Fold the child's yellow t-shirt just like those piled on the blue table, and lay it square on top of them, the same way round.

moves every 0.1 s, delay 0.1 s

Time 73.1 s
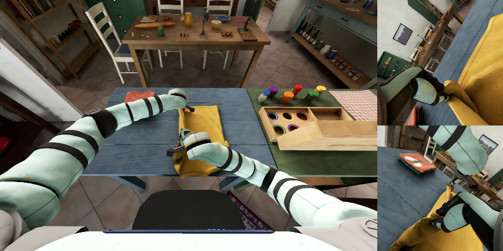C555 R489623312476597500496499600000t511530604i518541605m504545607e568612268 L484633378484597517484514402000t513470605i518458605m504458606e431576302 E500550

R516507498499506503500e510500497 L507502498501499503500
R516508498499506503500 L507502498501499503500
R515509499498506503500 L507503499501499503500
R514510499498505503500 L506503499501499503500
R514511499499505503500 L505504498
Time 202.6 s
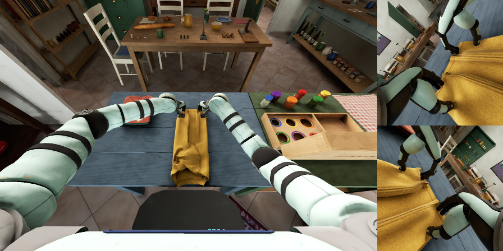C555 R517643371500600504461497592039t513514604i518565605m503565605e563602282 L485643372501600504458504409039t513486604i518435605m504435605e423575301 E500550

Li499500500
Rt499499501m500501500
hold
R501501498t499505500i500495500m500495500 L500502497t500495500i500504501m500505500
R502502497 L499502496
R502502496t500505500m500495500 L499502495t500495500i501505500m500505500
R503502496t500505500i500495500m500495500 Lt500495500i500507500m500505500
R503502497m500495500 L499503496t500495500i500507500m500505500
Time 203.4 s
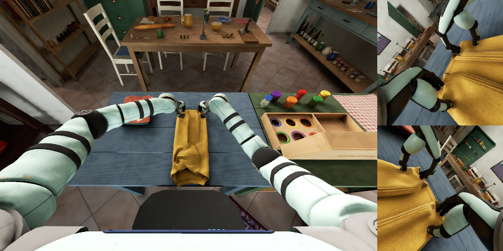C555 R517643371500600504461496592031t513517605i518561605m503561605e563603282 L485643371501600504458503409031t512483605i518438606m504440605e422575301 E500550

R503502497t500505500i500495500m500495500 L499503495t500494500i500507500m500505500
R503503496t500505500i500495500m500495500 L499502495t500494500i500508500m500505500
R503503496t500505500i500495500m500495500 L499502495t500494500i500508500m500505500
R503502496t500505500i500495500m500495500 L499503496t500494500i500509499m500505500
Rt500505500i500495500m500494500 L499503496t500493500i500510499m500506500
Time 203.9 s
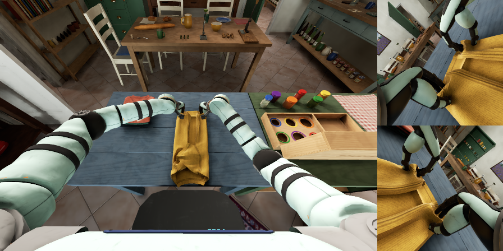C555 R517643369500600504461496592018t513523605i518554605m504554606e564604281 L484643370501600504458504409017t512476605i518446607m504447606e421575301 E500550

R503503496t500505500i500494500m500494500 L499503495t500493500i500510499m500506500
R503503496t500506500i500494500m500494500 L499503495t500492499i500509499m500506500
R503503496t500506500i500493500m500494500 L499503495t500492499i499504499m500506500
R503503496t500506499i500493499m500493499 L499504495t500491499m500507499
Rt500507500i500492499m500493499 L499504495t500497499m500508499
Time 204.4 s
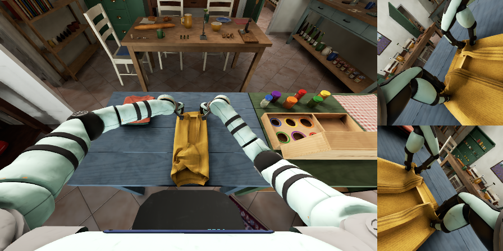C555 R518643368500600504461496592006t513529605i518548606m503547607e565604280 L484643369501600504458504409005t513470606i518452607m504453607e420576300 E500550

Ri500492498m500498499 L499503496t501489496i499511497m500506497
R502502498t499502499 Lt503474489i498521492m500511494
Rt500512496i499492497m500493497 Lt505462479i497529486m501514491
Rt502526489i497483493m501488495 Lt505459476i496529484m501515491
Rt504538479i496476487m501484492
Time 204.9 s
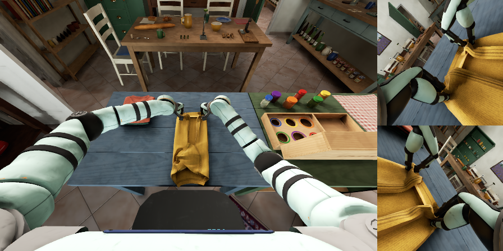C555 R518643368499600504461496592002t513530606i519543606m503546606e565605279 L483642368501600504458504409001t513469605i519455606m502456606e419576300 E500550

Rt505541476i496474485m501483491 L500504497i496528484
Ri496475485
Lt505459475m501515491
hold
R502501497 L500502496
R502499496 L500500495
R502496495 L500497494500499501500
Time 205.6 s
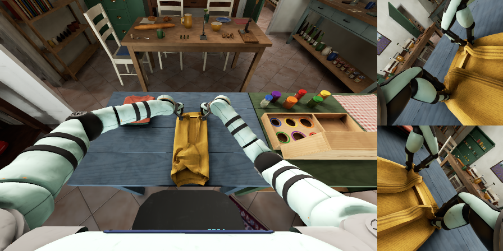C555 R518643367500600504461496592000t513531605i518542606m504544607e565605279 L483642368501600504458504409000t514468605i518455606m504456606e419576300 E500550

R502493493 L500494492
R501490492501500500500 L501491491501500501500
R501488491 L501489491
R501489492501499500500 L501489491501500500500
R501490493501500500500 L501490492
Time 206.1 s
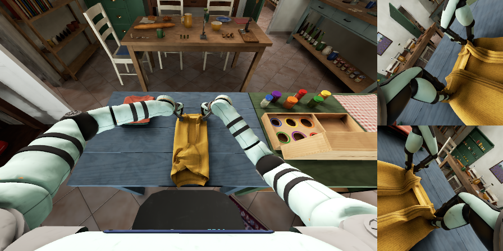C555 R518639364500600505461496592000t513531605i518542606m504543606e567606276 L483639364500600505458504409000t513468605i518455606m504456606e416575299 E500550

R501491494501500500500 L501491493
R501493494 L501493494501500501500
R501495496 L501495495
R501497498
hold
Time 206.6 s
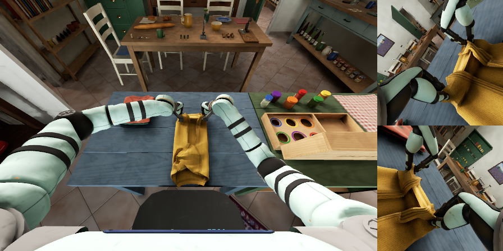C555 R518635362500600506460494592000t513531605i518542606m504543606e568607275 L483635362499600507459506409000t513468605i518455606m504456606e413573299 E500550

hold
hold
R501495495 L501495495
R501491491501500500500 L501491492
R501489489 L501489490
R501489489 L501488488
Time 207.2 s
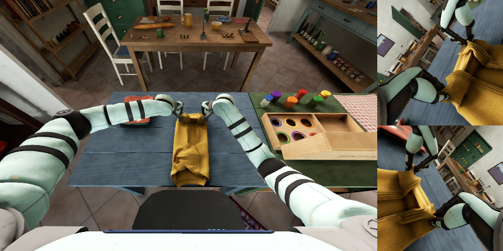C555 R518632360500600507460494591000t513531605i518542606m504543607e568608274 L483632360499600507458506409000t513468605i518455606m504456606e411572298 E500550

R501488488 L501487487500501500500
R500487487 L501486487
R500486486501499499500 L501486487
R500486485 L501486485500500500500
R500485484 L501485483
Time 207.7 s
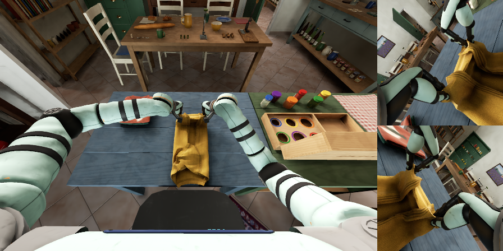C555 R518626354500600508460493591000t513531605i518542606m504543606e569609272 L483626355500600507458506410000t513468605i518455606m504456606e408570298 E500550

R500485483 L501485483500501500500
R500485482501500500500 L501485482501501500500
R500485482 L501485481501501500500e490491498
R500484481500499500500 L501484480
R500484479500499500500 L501483479
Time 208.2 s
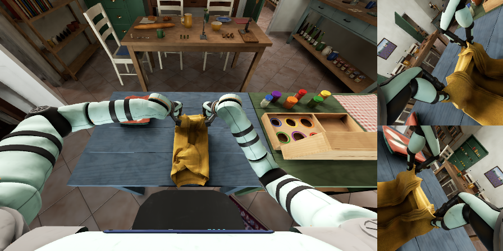C555 R517617344501600510459492591000t513531605i518542606m504543606e569612268 L483617345501600509457508410000t514468605i518455606m504456606e402565297 E500550

R500483478501499500500 L501483478500501501500
R500482478501499500500 L501483477501501501500
R500484477501499500500 L501484477501501500500
R499486476e498499503 L500485477501501500500
R499488476500498500500e500498503 L501488476501501501500
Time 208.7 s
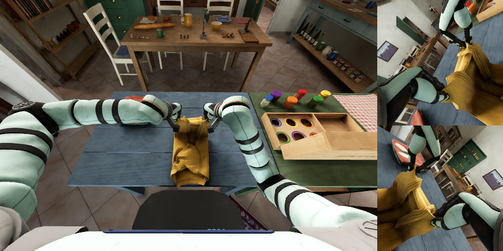C555 R516608332500599512458489590000t513531605i518542606m504543607e568614265 L482608333501599511455510411000t514468605i518455606m504456606e399561296 E500550

R500492477500498500500 L501492476501502501500
R500497477501498500500 L501497476
R500502476 L501502475500502500500
R500505476501498499500 L501505475501502500500
R500507477501497499500 L501507476501502501500
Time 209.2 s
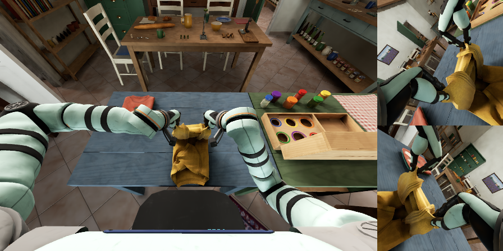C555 R515606320500599514455488588000t513531605i518542606m504543607e569617258 L482606320501599513452512413000t514468605i518455606m504456606e397563295 E500550

R500509477500497500500 L501509477501503501500
R500510478500498500500 L501510477
R500511480501498500500 L501510478500502501500
R501511481501497500500i496474484 L501510480501503501500e493506493
R501510482501497500500 L501509482
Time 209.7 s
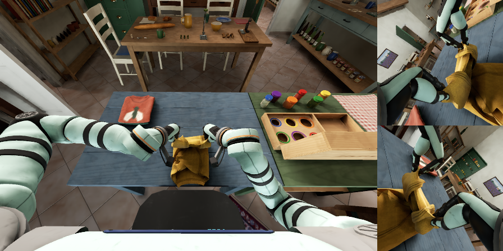C555 R515611309500599516451486586000t513531605i518542606m504543607e574619247 L481611309500599515448513416000t514468605i518455606m504456606e397569292 E500550

R501510484501498499500 L501509483501502501500
R500510485501498499500 L502509484501503501500e492516486
R500510486501498500500 L504509485501503500500e491552462
R500509487501498500500 L506509485501503499500e498581436
R501509488501498500500 L500509488502501500500e508580421
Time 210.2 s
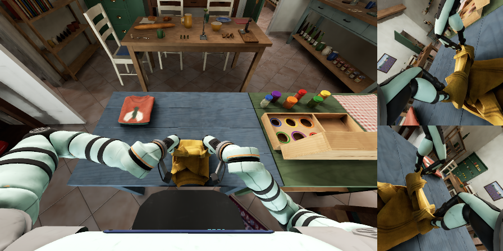C555 R514617301501598518447485583000t514531605i518542606m504544607e580619239 L482617301501599517444514419000t514468605i518455606m504456606e397594277 E500550

R501508490e498502492 L497509491502500501500e512557428
R501507492501499500500e490504488 L498508492e510533446
R501505495e490504494 L500505495502500501500e503514471
Re493503503
L501500499
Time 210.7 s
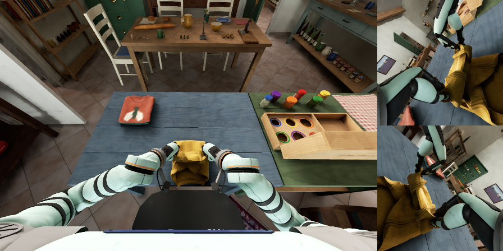C555 R514620297501598520445484582000t514531605i518542606m504544607e580620234 L480621298501598519443515419000t514468605i518455606m504456606e404612253 E500550

hold
hold
hold
R502501498
hold
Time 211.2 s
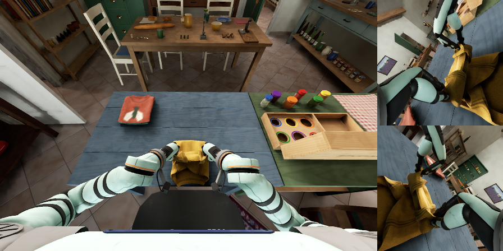C555 R514620297501598520445484582000t514531605i518542606m504544607e580620233 L480621298500598519443516419000t514468605i518455606m504456606e403612253 E500550

hold
hold
R501502497500499500500e492502500 L502501496e501504487
R501505494e491503494 L502504493501501500500e507511472
R500506491501498500500e493503492 L502506491501502501500e507511469
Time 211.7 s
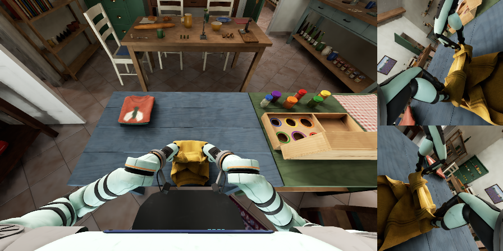C555 R514621296501598519445484582000t514531605i518542606m504544607e580620232 L480621297501598519443516420000t514468605i518455606m504456606e405614250 E500550

R500507490e495502493 L501507490501502501500e504507472
R501509491501498500500e500500495 L501508490501502501500e496501480
R501510491501497500500 L501509490502502501500e489497488
R501511491501497500500 L501509490502503501500e485494492
R501511491501497499500 L501510490501503501500
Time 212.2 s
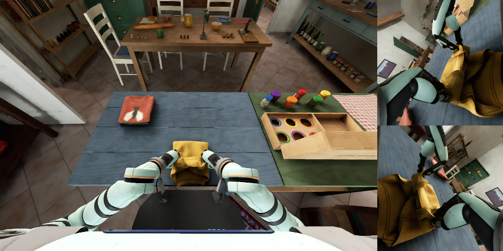C555 R513626292500598521441483579000t514531605i518543606m504544607e582619225 L480626293500598521439517422000t514468605i518455606m504456606e408618236 E500550

R501511490501497499500 L502511491501503500500
R501511491501497500500 L501511491501503500500
R501511492500497500500 L501510492501503501500
R502510493500497500500 L501510493501502501500
R502509494501498500500 L502509493501502500500
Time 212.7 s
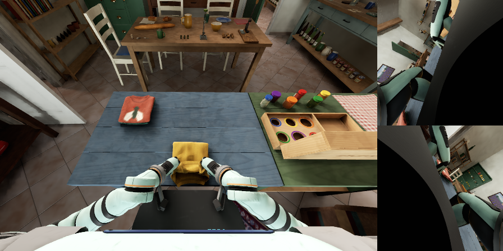C555 R513632288500597523436483575000t514531605i518543606m504543607e589616221 L480632288500597523435518426000t514468605i518455606m504456606e402616231 E500550

R501509494501498500500 L501508494501502500500
R501508495501498499500 L501507495500502501500
R501506496 L501506496500502501500
hold
L501501498
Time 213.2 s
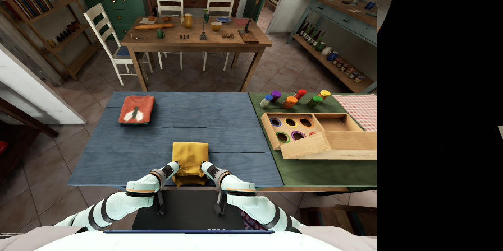C555 R513636286501597524434482573000t514531605i518543606m504543607e591615220 L480636286500597524432518429000t514468605i518455606m504457606e400615230 E500550

R502501499
hold
hold
hold
R501500499 L502500500
R501500500
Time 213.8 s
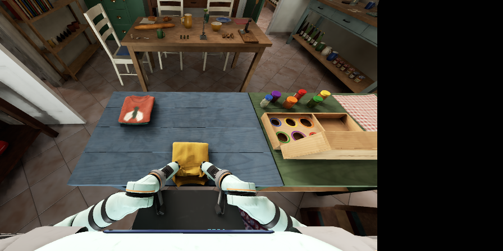C555 R513636286501597524434483573000t514531605i518543606m504543607e591615220 L480636286500597524432518429000t514468605i518455606m504457606e400614230 E500550

hold
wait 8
Rt504538478i497476486m501486491 Lt504462478i497527485m500513492
R501499499499500500500t501522490i498490495m500498496 L501499500499500500500t501479490i499513494m500501497
R501499499498500500500t499496499i500511500m500514499 L501498500498500500500t499505498i500490500m499487499
R502499500498500501500t499482499i500520500m501519500 L501498500498500500500t498518499i499482500m499483500
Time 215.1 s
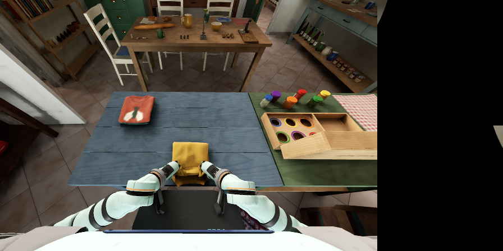C555 R513636286501598522434484573001t513532605i517546606m503547605e591615220 L480636287500597523432517428003t514468605i520453607m504452605e400615231 E500550

R502499500498500501500t500478499i501520499m500517499 L502499499497499500500t498522499i499480498m499483499
R501498500498501500500t500483500i500516499m500512500 L502499499497499500500t499517500i499485498m500487500
R501498499498501500500t500494500i500506500 L501498500498500500500t500507500i499494499m500494500
R501499499497500500500m500502500 L501498500498500500500t500501500i499499500
R501499500497500500500 L501498500497500500500
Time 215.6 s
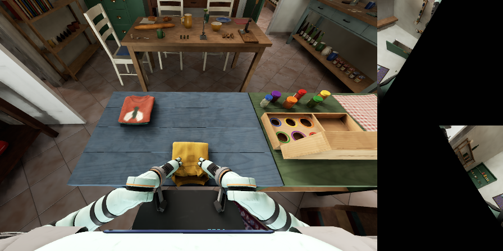C555 R513635287500598517435487575040t513513604i517566606m503566605e589616222 L480635287500598518433513427041t513488604i517434605m503434605e401615232 E500550

L501498500i500501500
R502499499499501500500 L501498499498500500500
R502499499498501501500
hold
R501500499
